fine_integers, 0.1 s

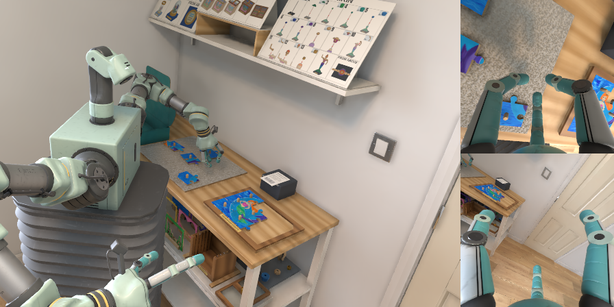R 303 -435 1145, 69 70 -19, 71 -70 2, 142, tips 0 -82 147, 71 41 147, -71 41 147. L 341 526 906, 32 15 -93, 94 3 33, 32, tips 0 24 147, 21 -12 147, -21 -12 146. Base. Camera 350 -993 1710, 4 90 -44, 99 2 12
30290,-43523,114460,-19420,-8377,-16146,14210,0,-8183,14667,7070,4080,14674,-7072,4081,14673,34085,52625,90630,20317,21557,5059,3214,0,2407,14678,2094,-1201,14698,-2086,-1186,14643,0,0,0

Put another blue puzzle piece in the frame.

30321,-43557,114432,-19429,-8356,-16126,14210,0,-8180,14669,7068,4079,14675,-7068,4079,14675,28131,60095,89636,25335,17437,3609,3230,0,2355,14674,2106,-1199,14693,-2051,-1146,14642,-1,-1,1
